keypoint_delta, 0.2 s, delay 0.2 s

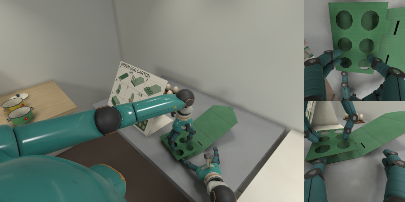R 168 621 519, -7 31 95, 98 -14 11, 126, tips 0 -74 146, 12 74 147, -12 74 147. L 97 595 574, -3 100 0, 91 3 41, 58, tips 0 38 145, 12 -37 147, -12 -38 147. Base. Camera 644, -3 54 84, 100 6 0

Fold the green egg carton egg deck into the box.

R500501500500500499500500499t500499500i500500500m500500500 L499502500496500497504500501t500500500i500501500m500501500
